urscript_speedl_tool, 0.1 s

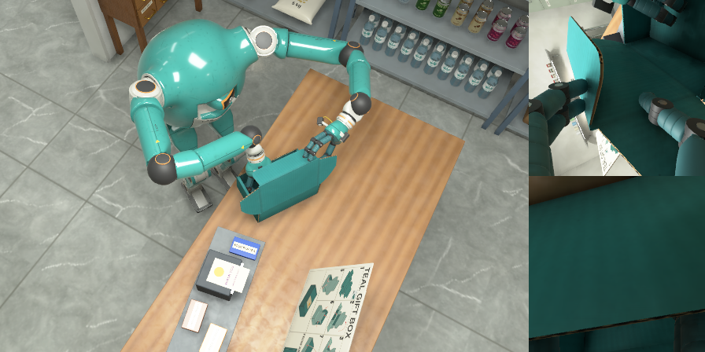R 66 1549 709, 24 88 -42, 93 -9 34, 40, tips 0 -29 146, 12 28 147, -12 28 147. L 211 1380 746, -63 35 -69, 44 90 6, 53, tips 0 32 145, 12 -37 147, -12 -40 146. Base. Camera 1572, 4 89 45, 100 -4 0

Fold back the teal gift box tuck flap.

speedl(in_tool([0.000, 0.000, 0.000, 0.00, 0.00, 0.00]), a=5) # right
rq_move(175) # right
set_thumb([0.000, 0.000, 0.000]) # right
set_index([0.000, 0.000, 0.000]) # right
set_middle([0.000, 0.000, 0.000]) # right
speedl(in_tool([0.000, 0.000, 0.000, 0.00, 0.00, 0.00]), a=5) # left
rq_move(180) # left
set_thumb([0.000, 0.000, 0.000]) # left
set_index([0.000, 0.012, -0.010]) # left
set_middle([0.000, 0.021, -0.001]) # left
set_base([0.000, 0.000, 0.00])
